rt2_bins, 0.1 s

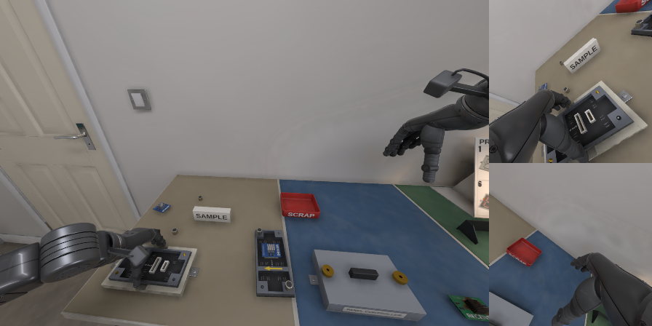R 535 -326 310, 0 0 -100, 100 0 0, 96, tips 15 -12 123, 21 106 124, 4 106 125, -13 107 122, -28 104 102. L 417 304 40, -1 -1 -100, -100 3 0, 96, tips 15 10 124, 21 -102 125, 4 -103 126, -13 -103 122, -28 -99 105. Base. Camera 166 9 498, 87 9 -48, 10 -100 -1

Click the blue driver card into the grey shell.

0 128 128 128 128 128 128 0 128 128 128 128 128 128 128 128 128 128 128 128 128 128 128 128 128 138 128 128 128 0 128 128 128 128 127 127 128 128 128 128 128 128 128 128 128 128 128 128
